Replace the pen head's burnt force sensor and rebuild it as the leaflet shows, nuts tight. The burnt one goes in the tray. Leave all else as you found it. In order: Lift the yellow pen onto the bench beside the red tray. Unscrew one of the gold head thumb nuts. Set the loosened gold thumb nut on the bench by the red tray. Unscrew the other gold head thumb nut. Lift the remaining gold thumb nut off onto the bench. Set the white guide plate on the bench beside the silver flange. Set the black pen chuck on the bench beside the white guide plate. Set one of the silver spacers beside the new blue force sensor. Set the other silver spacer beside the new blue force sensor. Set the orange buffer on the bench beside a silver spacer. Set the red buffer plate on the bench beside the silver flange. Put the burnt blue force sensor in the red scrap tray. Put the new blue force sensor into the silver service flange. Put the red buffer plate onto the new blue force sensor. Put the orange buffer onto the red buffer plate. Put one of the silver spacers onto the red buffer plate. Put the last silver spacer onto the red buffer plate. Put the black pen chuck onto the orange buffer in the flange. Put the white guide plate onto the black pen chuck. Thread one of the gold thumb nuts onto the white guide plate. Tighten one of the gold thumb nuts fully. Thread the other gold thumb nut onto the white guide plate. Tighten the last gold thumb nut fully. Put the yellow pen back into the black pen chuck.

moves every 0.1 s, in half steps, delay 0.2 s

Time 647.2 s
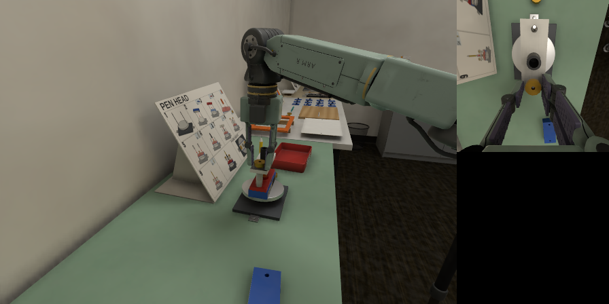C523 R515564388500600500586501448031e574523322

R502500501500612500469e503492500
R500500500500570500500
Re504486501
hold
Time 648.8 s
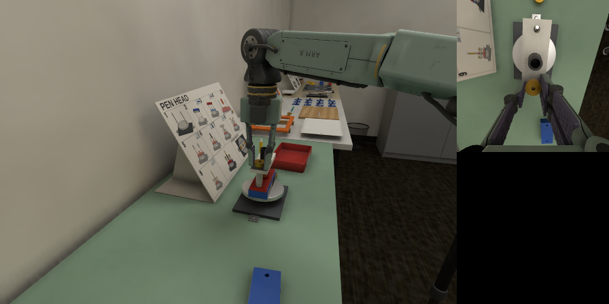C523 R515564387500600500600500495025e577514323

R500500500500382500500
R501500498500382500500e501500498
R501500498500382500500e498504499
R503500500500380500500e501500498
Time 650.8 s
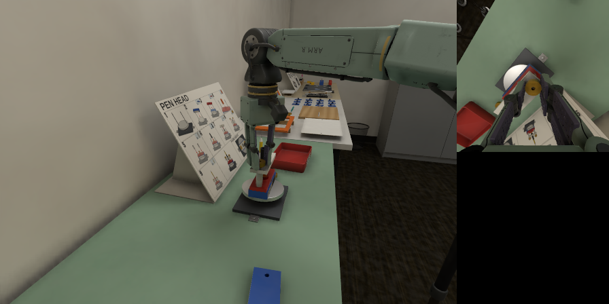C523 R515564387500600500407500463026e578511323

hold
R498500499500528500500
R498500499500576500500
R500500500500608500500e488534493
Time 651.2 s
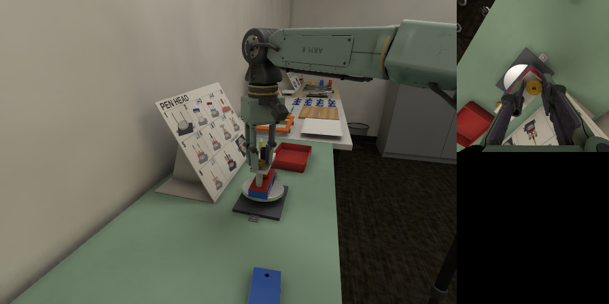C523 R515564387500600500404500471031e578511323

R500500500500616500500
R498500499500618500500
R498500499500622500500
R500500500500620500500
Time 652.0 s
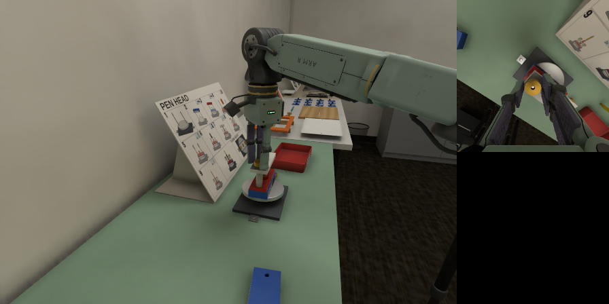C523 R515564387500600500476500597031e574522322

R497500500500620500500e499500502
R500500500500620500500e504486501
R502498501500620500500
R499500502500618500500e503496500
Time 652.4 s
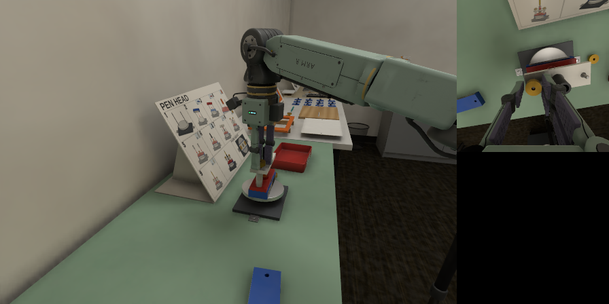C523 R515564387500600500570500572031e574522322

R499502502500620500500
R500500500500620500500e497506500
R500500500500620500500e500498500
R499500502500620500500e503492500
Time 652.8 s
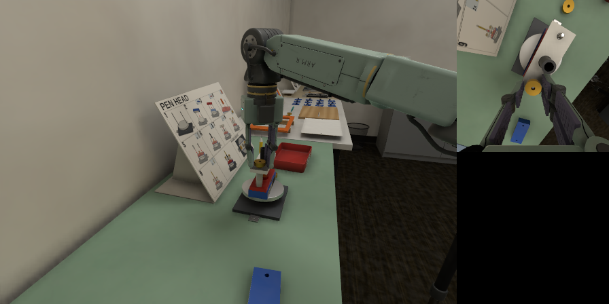C523 R515564387500600500600500491031e574523322

R502500501500618500500
R502500501500618500500e503494500
R500500500500618500500
R500498500500594500469
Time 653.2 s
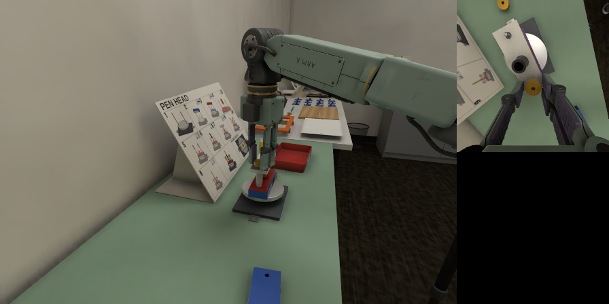C523 R515564388500600500555500416031e574522322

R500500500500546500500
hold
hold
hold
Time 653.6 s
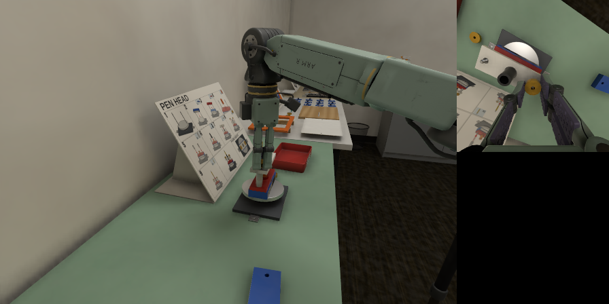C523 R515564387500600500515500401026e574523322

hold
hold
hold
R500500503500472500500
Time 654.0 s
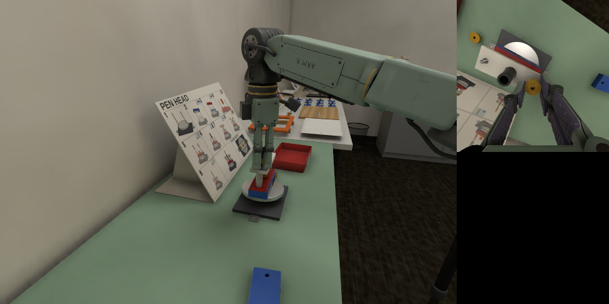C523 R515564387500600500515500401025e574523322

R500500503500424500500e506478502
R500500503500392500500
R499500502500382500500
R499500502500380500500
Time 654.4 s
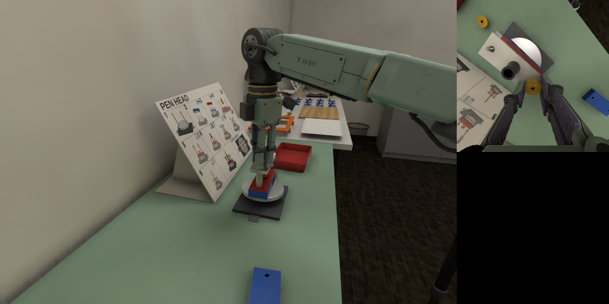C523 R515564387500600500558500419025e575520322

R499500502500378500500
R499500502502378501500
R499500502502378501500e506486502
R499500502500378500500e503492502
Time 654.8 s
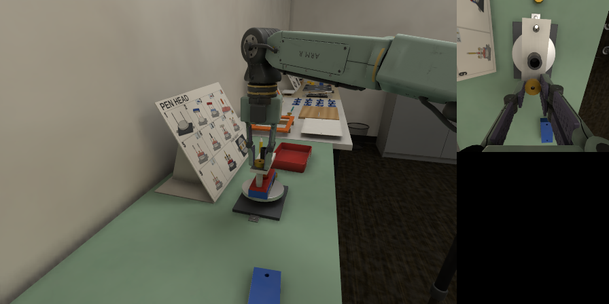C523 R515564387500600500600500494025e577514323

R500500500502378501500e503494500
R500500500502380501500e500504497
R500500500500380500500
R500500500500380500500e500502500
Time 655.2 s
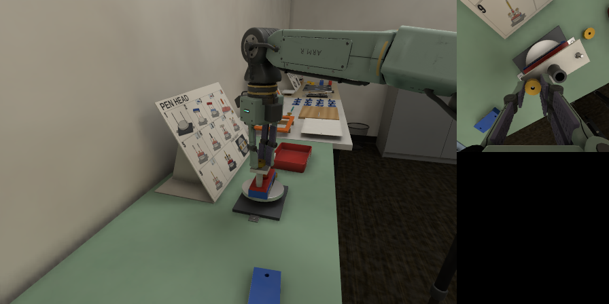C523 R515564387500600500566500575025e577513323

R500500500500382500500e501502498
R500500500500380500500e498508496
R500500500499380502500
R500500500500378500500e503496500
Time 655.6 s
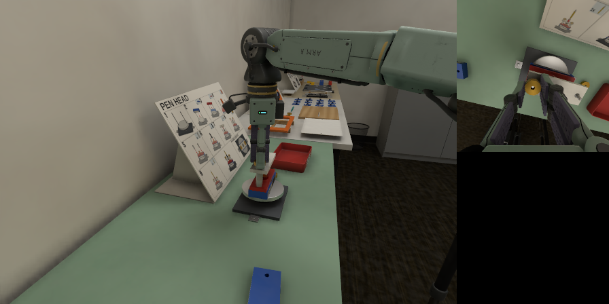C523 R515564387500600500495500600025e577513323

R501500498500378500500e501504498
R502500501500380500500e498506499
R502500501500380500500e498504499
R502498501500382500500
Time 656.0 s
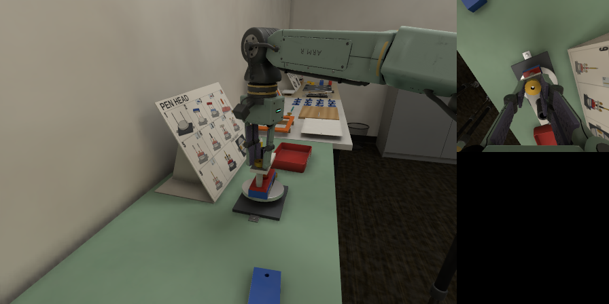C523 R515564387500600500412500548025e577513323

R502496501500378500500
R502494501500404500500
R502496501500454500500
hold
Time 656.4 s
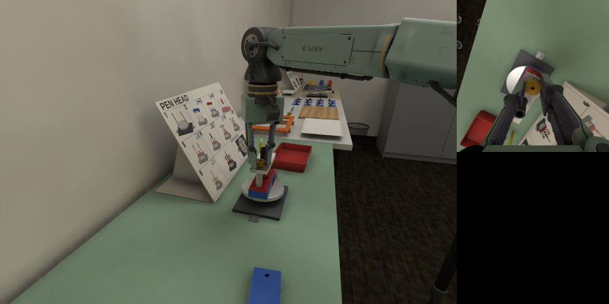C523 R515563387500600500403500474025e578510323

hold
R500486500
R501468498500504500500e500494503
R501440496500514500500e502488507
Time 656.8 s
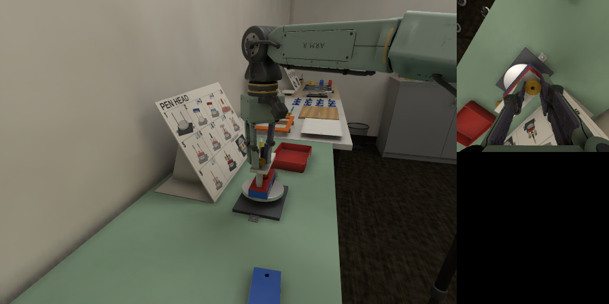C523 R515563387500600500407500463025e579508324

R497424490500530500500
R494434485500558500500
R491458476500584500500
R489492472498596499500
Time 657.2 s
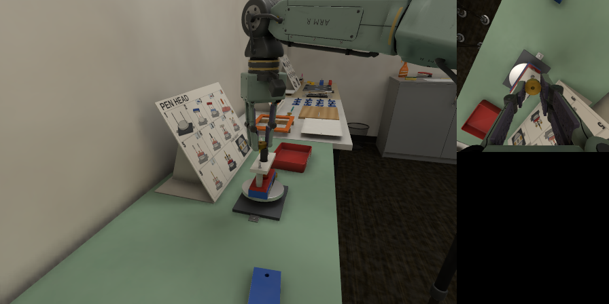C523 R515548386500600500401500488025e580505325

R490516470498600499500
R488534469499606502500
R488546469499606502500
R489550472500604500500
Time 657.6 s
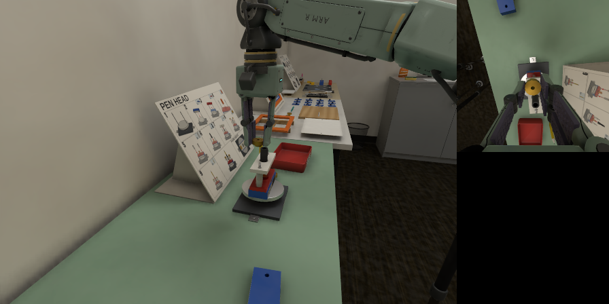C523 R512550379500600500419500559025e578512322

R489550472500602500500
R490550470500604500500e504528481
R490550470500604500500e506524482
R490550470499604502500e504532481
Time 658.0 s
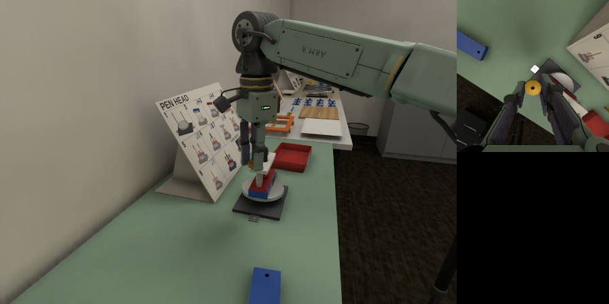C523 R510561373500600500484500599025e578521317

R490552470500604500500
R489552472500606500500
R489550472500602500500
R488552469500606500500
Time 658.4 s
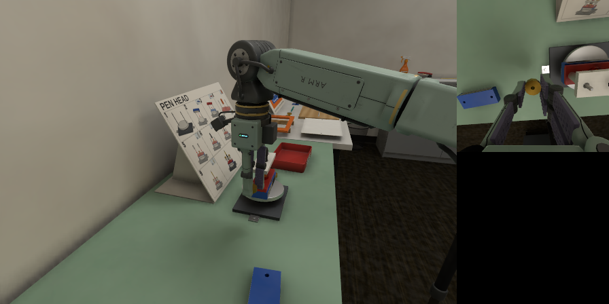C523 R507572366500600500558500582025e579529314

R488550469500604500500
R490552470500604500500
R490552473499600502500
R491550476499588502500
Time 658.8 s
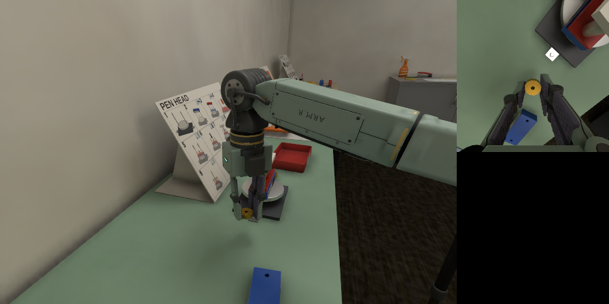C523 R505584360500600500598500518025e579537311

R494544481500566500500
R497530490500536500500
R500520497500514500500
R500510500
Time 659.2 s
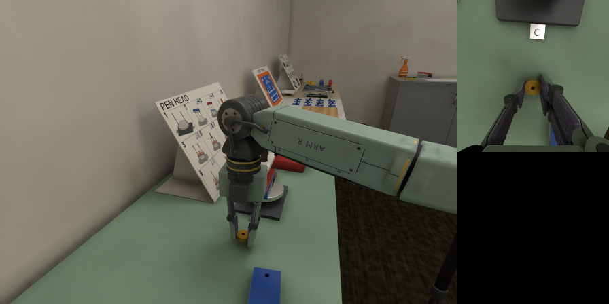C523 R504593356500600500595500468025e580542309

hold
hold
R500502500500500500517
hold
hold
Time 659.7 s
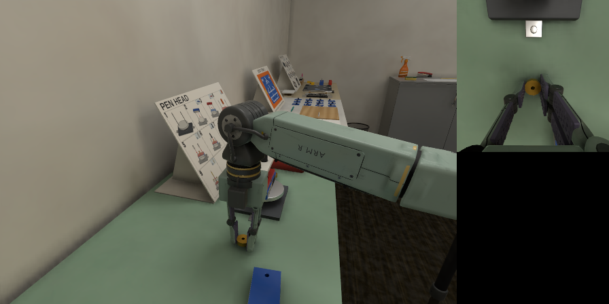C523 R504594356500600500594500467025e581543309

hold
hold
hold
R500492500
